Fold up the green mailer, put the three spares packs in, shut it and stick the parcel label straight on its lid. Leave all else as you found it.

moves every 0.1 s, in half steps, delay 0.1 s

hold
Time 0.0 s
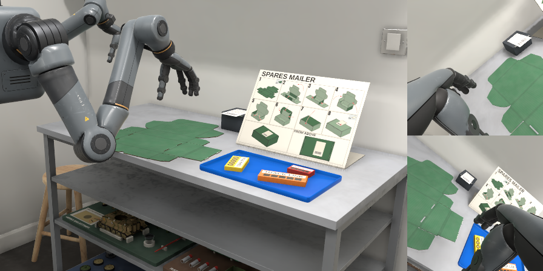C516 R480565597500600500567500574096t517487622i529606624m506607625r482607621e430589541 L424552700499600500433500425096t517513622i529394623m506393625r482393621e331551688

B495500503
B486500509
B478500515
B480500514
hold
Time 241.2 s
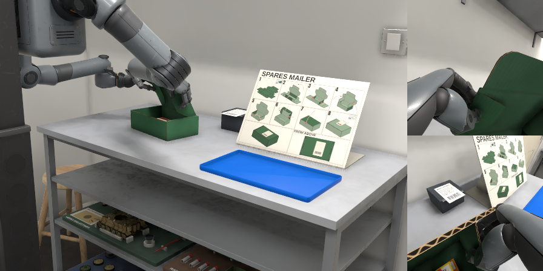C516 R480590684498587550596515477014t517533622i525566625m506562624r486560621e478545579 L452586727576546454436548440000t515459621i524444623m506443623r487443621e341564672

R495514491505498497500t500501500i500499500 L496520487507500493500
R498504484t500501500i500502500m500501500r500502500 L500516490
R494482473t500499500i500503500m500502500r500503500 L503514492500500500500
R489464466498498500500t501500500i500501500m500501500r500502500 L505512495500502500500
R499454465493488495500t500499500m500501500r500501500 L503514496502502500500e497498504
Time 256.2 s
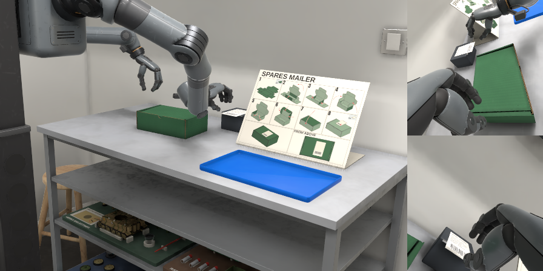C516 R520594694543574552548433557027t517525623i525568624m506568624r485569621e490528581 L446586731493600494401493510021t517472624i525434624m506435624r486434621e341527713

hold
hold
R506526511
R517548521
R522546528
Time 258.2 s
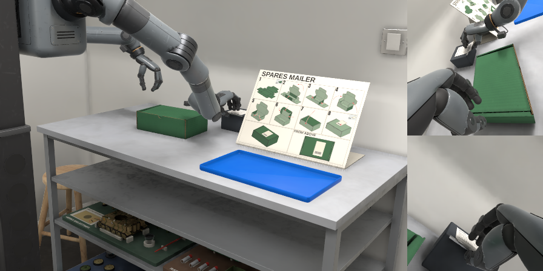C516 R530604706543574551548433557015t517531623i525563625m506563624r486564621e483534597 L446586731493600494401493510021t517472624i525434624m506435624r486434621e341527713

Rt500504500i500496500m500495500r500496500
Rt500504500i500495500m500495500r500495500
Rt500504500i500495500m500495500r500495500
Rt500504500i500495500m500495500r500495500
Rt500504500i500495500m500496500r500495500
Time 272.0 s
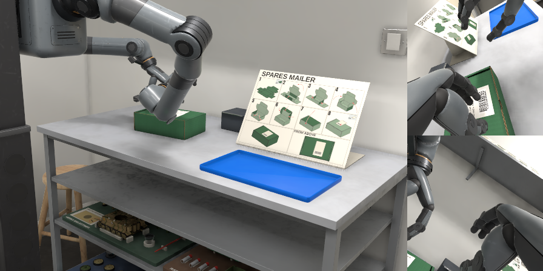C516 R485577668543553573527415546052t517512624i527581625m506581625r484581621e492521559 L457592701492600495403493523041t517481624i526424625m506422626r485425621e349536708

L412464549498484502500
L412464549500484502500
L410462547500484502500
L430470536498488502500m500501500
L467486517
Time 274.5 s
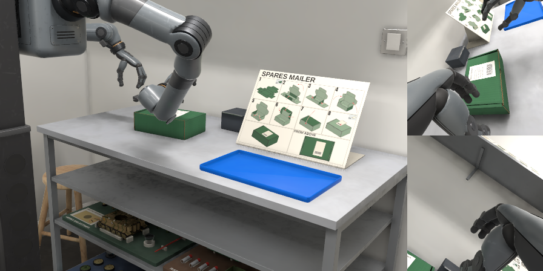C516 R484577668543553573527415546052t517512624i527581625m506581625r484581621e492521559 L429580716493599493400493506052t517487624i527419625m506419625r484419621e320525710

done
